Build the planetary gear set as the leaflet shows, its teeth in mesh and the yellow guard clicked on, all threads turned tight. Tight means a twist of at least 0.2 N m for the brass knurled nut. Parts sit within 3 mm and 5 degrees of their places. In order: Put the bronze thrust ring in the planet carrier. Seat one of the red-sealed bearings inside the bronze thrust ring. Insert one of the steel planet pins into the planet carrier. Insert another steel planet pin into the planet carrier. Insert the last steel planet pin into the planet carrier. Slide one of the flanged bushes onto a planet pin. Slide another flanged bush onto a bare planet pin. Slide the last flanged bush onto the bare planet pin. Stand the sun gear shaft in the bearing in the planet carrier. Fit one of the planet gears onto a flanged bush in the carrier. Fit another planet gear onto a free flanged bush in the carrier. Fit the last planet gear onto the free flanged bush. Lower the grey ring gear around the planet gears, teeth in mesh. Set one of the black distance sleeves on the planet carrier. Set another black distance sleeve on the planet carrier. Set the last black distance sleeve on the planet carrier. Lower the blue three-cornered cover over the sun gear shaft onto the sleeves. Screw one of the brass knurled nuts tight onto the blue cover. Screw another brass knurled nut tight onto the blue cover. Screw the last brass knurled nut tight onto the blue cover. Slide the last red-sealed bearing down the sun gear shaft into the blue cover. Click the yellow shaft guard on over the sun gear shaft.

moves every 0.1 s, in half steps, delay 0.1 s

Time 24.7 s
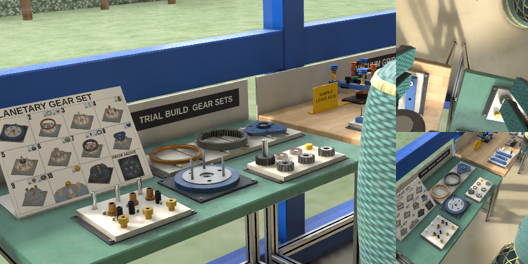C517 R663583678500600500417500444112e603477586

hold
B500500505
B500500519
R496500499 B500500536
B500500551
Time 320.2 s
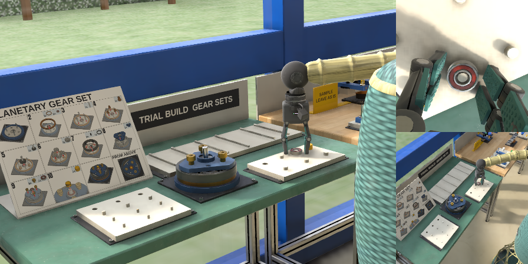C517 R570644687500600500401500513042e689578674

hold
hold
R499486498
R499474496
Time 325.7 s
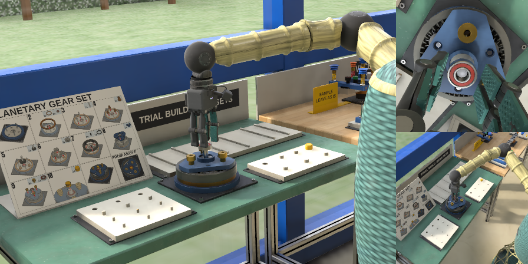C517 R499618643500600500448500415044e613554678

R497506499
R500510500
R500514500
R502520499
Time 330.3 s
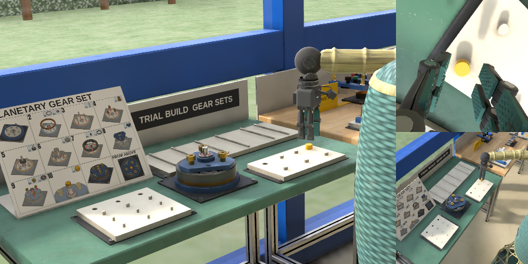C517 R582635696500600500448500415040e699582670

R497498499
hold
R500500500
R502504499
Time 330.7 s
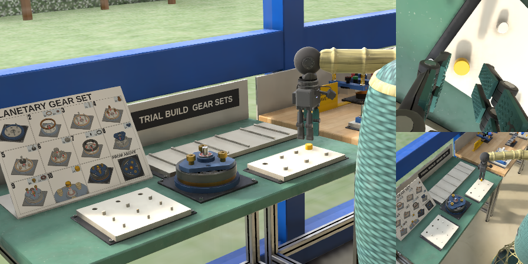C517 R582634696500600500448500415040e699582670

R502510499
R499518498
R499528498
R500530500
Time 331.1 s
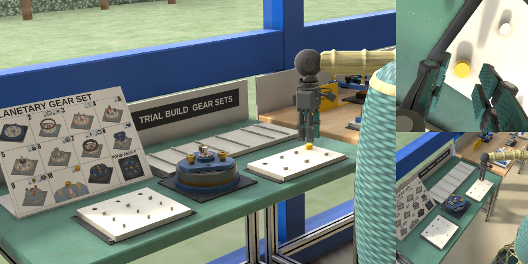C517 R582637696500600500448500415040e699583670

R500524500
R500514500
R499506498
hold
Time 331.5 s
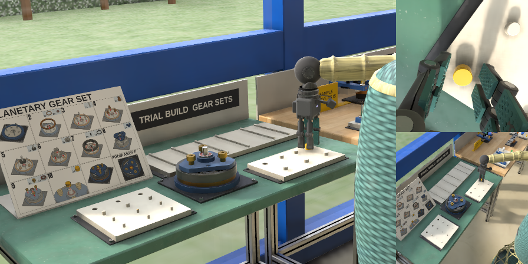C517 R582642697500600500448500415040e699583670

R499500498500502500471
hold
hold
hold
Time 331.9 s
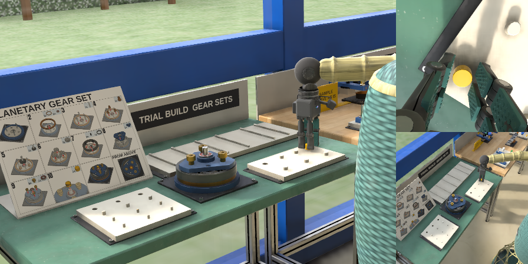C517 R582643696500600500447500415022e699583670

hold
hold
R499486498
R497472497500498500500
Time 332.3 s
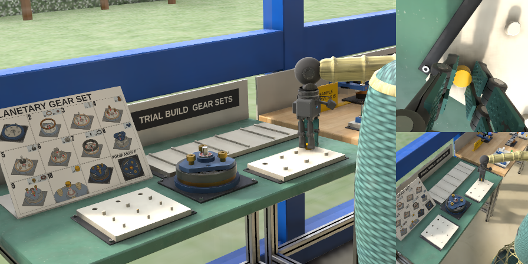C517 R582642696500600500447500415021e699583670

R486462490500494500500
R468458479500490500500
R442456465500482500500
R422458450502476499500e436472528
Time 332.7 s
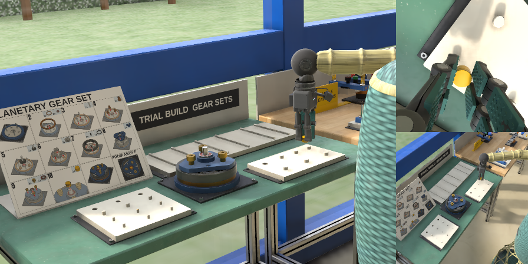C517 R577634694500600500452500412021e697581671

R411462441500472500500e425468529
R408468440500470500500e418462527
R407470443500472500500e413460525
R409472442498472501500
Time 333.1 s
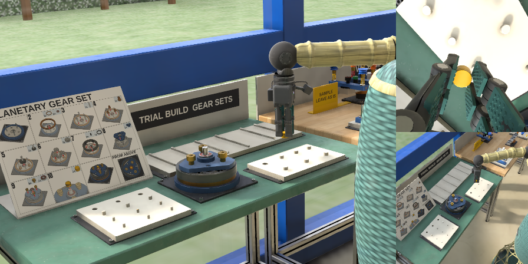C517 R558627681500600501472501404021e681574677

R409472442498470501500
R408472440501470502500
R406474439501470502500e406468510
R406476441500470500500e401474508
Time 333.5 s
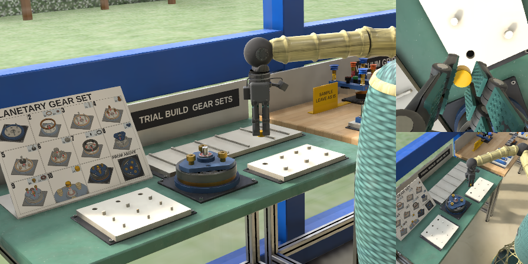C517 R539621669500600500493500400021e661565681

R410480444500470500500e404474503
R409480442499472503500e404476498
R408480440499472503500e401476493
R408484440500470500500e399476489
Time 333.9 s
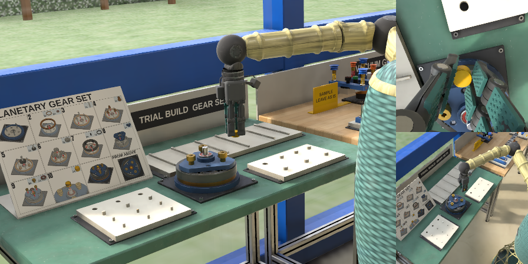C517 R519616656500600500515500401021e639559682

R411492443500470500500e401484487
R420500449501474502500e413492487
R444510464501482502500e440500491
R470516480501490502500
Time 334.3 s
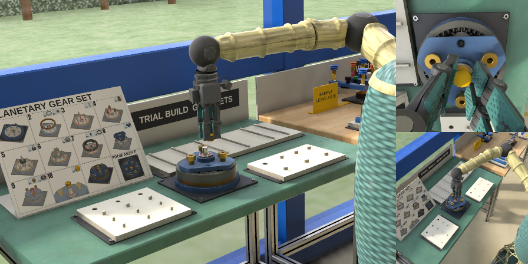C517 R500615644500600500536500407021e617555679

R489512493
hold
R499500498
hold
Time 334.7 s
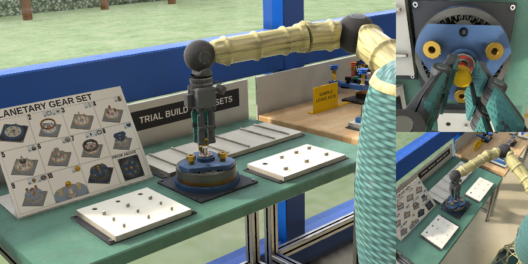C517 R498617643500600500538500407021e613555678

hold
hold
R503500501
hold
R502498499
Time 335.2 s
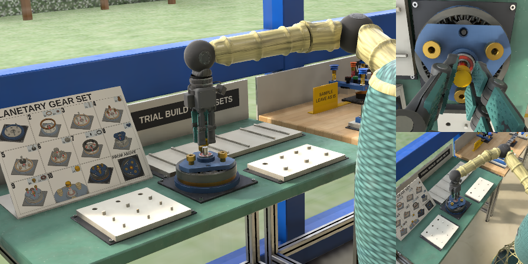C517 R498618643500600500538500407021e613556678

hold
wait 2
R499506498
R499512498
R499514498
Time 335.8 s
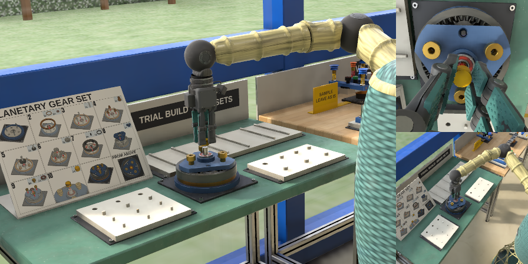C517 R498618643500600500538500407021e613556678

R499514498
R502516499
R502518499
R500518500
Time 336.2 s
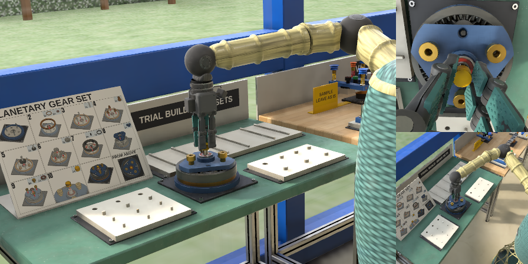C517 R498621643500600500538500407021e613556678

R499520498499500498500
R499526498e497516503
R499532498e499518504
Re499518504
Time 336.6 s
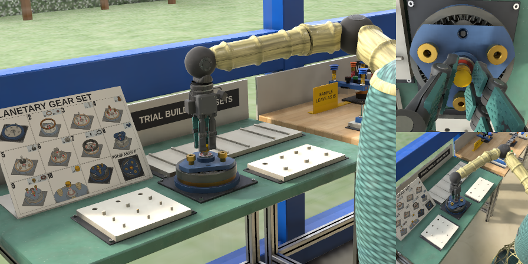C517 R498622643500600500538500407021e613557678

hold
R499530498
hold
R499528498
R499522498
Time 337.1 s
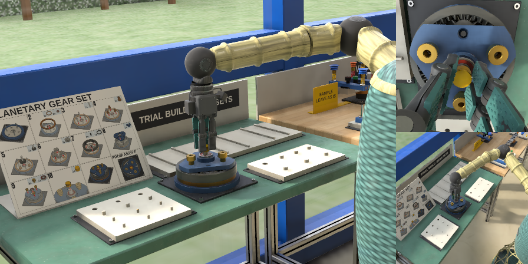C517 R498622643500600501538501407021e613558679

R499514498
R499508498
R499502498
R500498500
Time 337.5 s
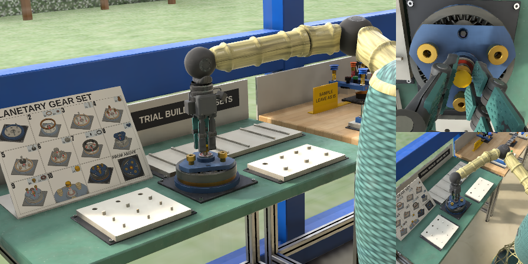C517 R498622643500600500538500407021e613558678

R499496498
hold
hold
R501496497500500500511
hold
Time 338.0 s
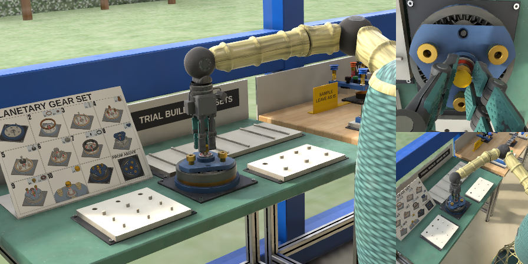C517 R498622643500600500538500407021e613557678

hold
hold
R498494501
R500482500
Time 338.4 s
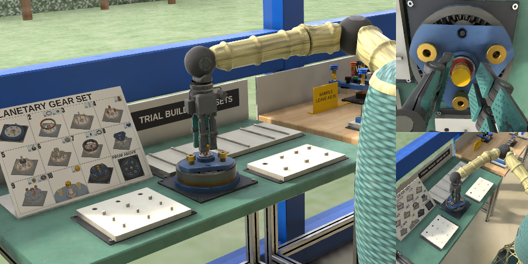C517 R498622643500600500538500407032e613557678

R506460492
R514436478e511478496
R523418467500500500538e517470494
R531414460e518464492
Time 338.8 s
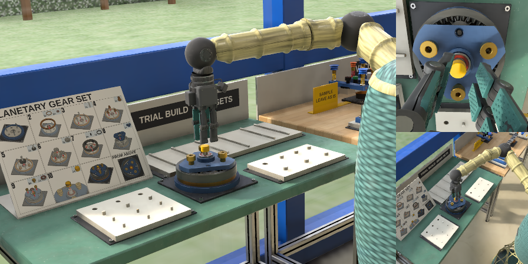C517 R500613641500600500538500407032e614553678

R531412460e520460491
R530418458e518462490
R525436466e514470491
R517458475e509482495
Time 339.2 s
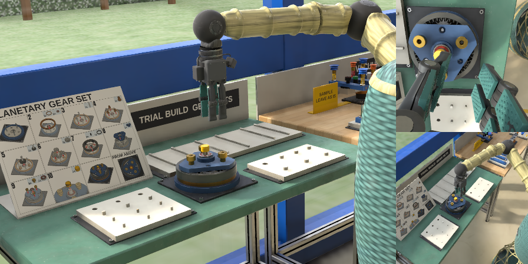C517 R506595632500600500538500407051e618545676

R510478486
hold
hold
hold
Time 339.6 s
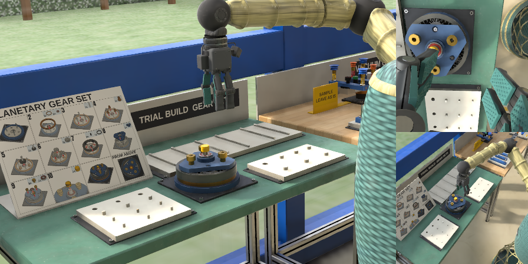C517 R509589629500600500538500407070e619543675

hold
hold
hold
hold
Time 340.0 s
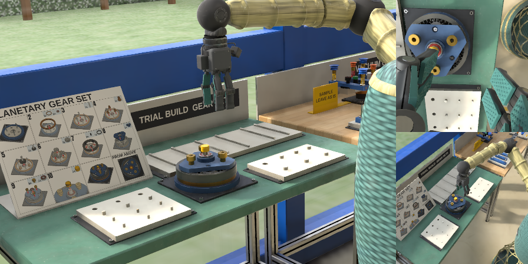C517 R509589629500600500538500407070e619543675

hold
hold
hold
hold
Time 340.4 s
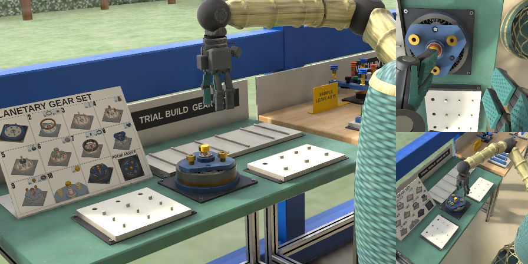C517 R509589629500600500538500407070e619543675

done
